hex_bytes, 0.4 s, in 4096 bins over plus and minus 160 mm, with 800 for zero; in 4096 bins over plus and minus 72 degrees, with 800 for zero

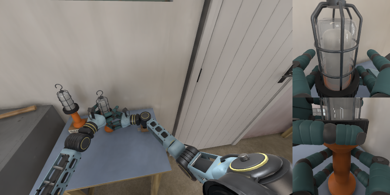R -223 507 432, -100 7 2, 2 1 100, 26, tips 18 -20 130, 19 22 131, -19 22 131, -19 -20 131. L -217 426 448, 23 10 97, 97 0 -23, 98, tips 19 57 131, 19 -57 131, -19 -48 132, -19 39 131. Base. Camera 581, 0 61 79, 100 0 0

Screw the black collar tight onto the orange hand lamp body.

7FF8037FC800800800E628008008008008008008008008008008008007D46F96C388B7FD7F11FE8008008008008008008007BD7EF800800800800800800
